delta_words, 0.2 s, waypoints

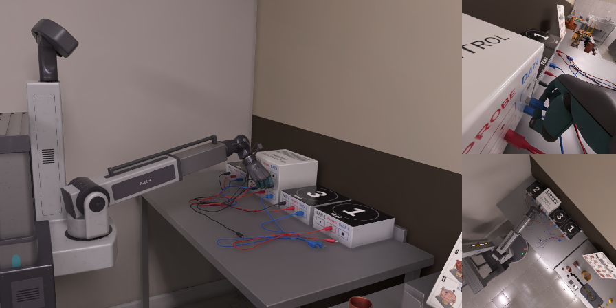R 179 606 1856, 29 92 27, 51 9 -85, 0, tips 18 35 104, 19 60 104, 7 33 70, -8 28 64, -17 31 56. Base. Camera 683, 1 24 97, 100 -3 0

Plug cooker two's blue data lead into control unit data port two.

R right 1 tipaway 0t501517489i504483488m500500500r500500499l501500500 B500500500
